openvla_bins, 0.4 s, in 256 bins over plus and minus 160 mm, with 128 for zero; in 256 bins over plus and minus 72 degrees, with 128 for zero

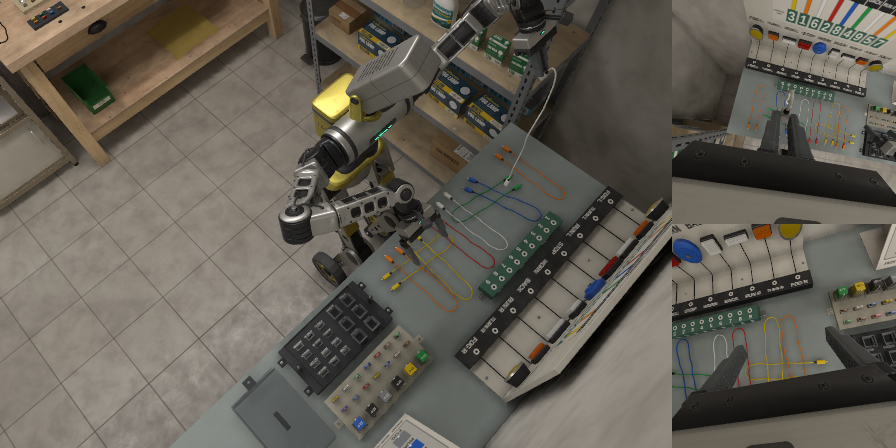R 268 66 1473, 47 73 49, -71 65 -28, 110. L 537 -402 1350, 41 70 58, -70 65 -29, 12. Base. Camera 2469, -5 -44 -89

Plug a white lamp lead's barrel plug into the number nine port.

127 131 129 130 127 129 255 125 130 128 128 128 128 0 128 128 128
